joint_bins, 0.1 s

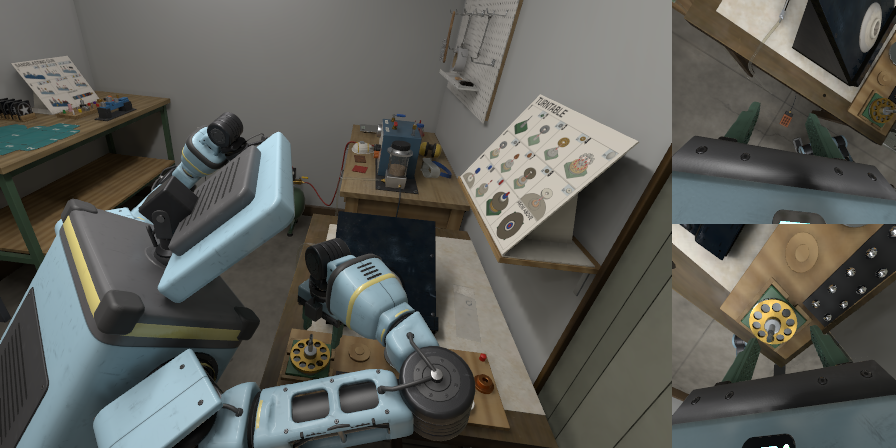R joints 143 40 -89 126 107 -91 73, 400 -138 129, 0 1 -100, 22 -98 -1, 71. L joints 121 52 -38 115 93 -115 35, 484 272 280, 38 -19 -91, -42 -91 1, 65. Torso joints 262. Base. Camera 26 -569 756, 58 64 -51, 77 -63 8

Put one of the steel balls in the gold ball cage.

125 132 129 128 126 126 109 132 128 128 128 128 128 128 128 150 128 128 128 128
